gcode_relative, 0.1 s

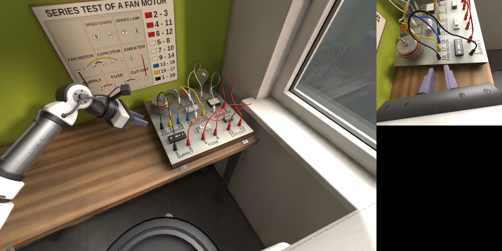R 699 -23 130, 16 -63 -76, -97 -25 0, 24. Base. Camera 244 -28 566, 63 -24 -74, -35 -94 0

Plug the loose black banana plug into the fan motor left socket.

G91 G1 X-4.3 Y19.5 Z11.2
